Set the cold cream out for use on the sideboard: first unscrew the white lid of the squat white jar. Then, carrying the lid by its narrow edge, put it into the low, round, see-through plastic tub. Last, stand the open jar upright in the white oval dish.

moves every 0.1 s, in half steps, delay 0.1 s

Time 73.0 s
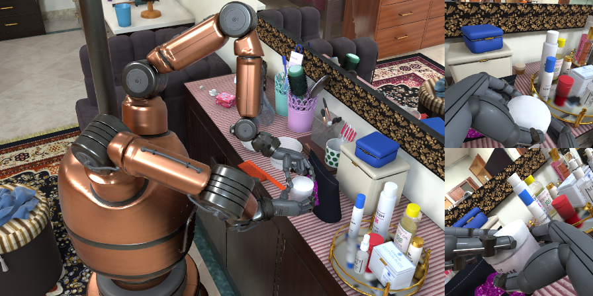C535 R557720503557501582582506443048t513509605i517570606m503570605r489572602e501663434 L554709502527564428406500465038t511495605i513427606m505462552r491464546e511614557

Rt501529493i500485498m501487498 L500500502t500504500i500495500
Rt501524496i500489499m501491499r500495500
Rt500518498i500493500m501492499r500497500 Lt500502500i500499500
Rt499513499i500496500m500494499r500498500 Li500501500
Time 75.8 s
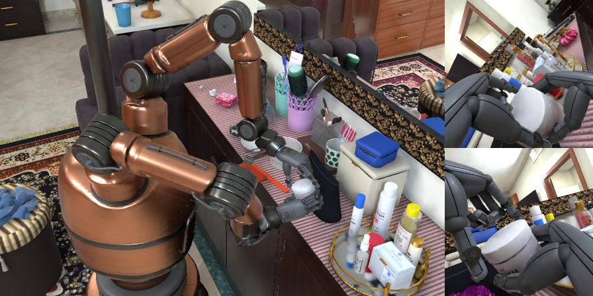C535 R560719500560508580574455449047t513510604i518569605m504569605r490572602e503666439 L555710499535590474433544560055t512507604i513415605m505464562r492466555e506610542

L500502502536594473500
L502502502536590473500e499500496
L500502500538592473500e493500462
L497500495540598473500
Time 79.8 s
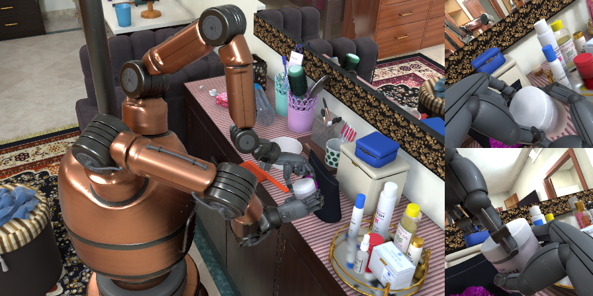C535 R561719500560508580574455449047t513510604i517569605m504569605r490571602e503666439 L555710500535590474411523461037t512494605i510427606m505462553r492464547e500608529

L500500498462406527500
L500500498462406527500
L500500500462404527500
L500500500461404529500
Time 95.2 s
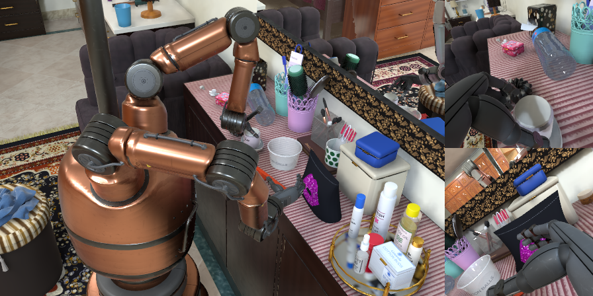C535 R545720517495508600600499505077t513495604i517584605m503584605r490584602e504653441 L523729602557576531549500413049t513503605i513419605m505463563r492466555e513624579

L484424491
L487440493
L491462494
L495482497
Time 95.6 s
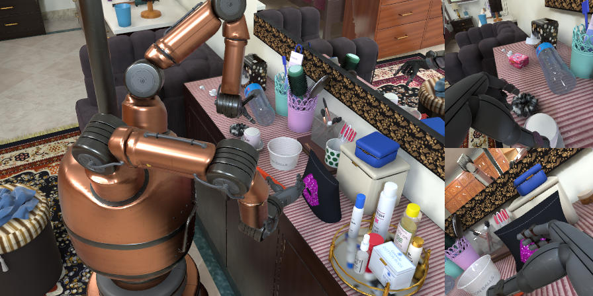C535 R545719517495508600600499505077t513495604i517584605m503584605r490584602e505652442 L520713600557576531549500413049t513503605i513419605m505463563r492466555e503609579

L498494500
hold
hold
hold
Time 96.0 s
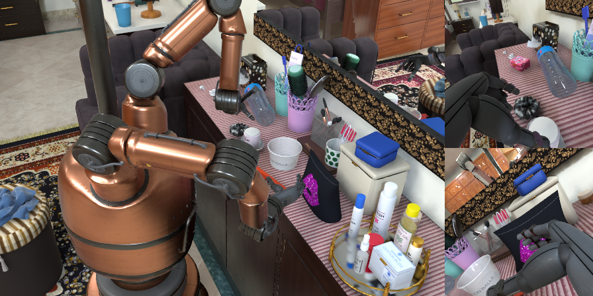C535 R545720517495508600600499505077t513495604i517584605m503584605r490584602e505652442 L519710600557576531549500413049t513503605i513419605m505463563r492466555e501606579

hold
hold
hold
hold
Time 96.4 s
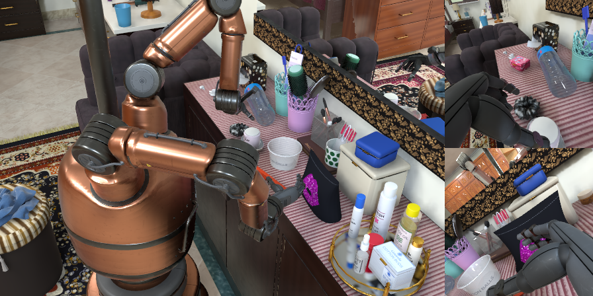C535 R545720517495508600600499505077t513495604i517584605m503584605r490584602e505652442 L519710600557576532549500413049t513503605i513419605m505463563r492466555e501606579

hold
hold
hold
hold
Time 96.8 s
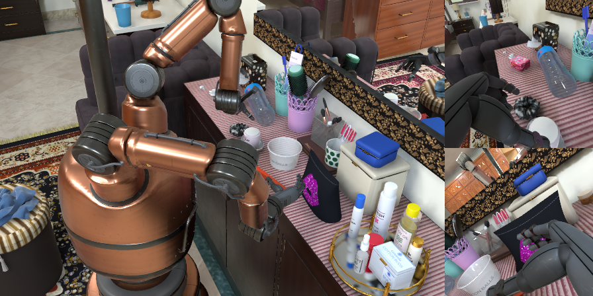C535 R545720517495508600600499505077t513495604i517584605m503584605r490584602e505652442 L519710600557576532549500413049t513503605i513419605m505463563r492466555e501606579

done
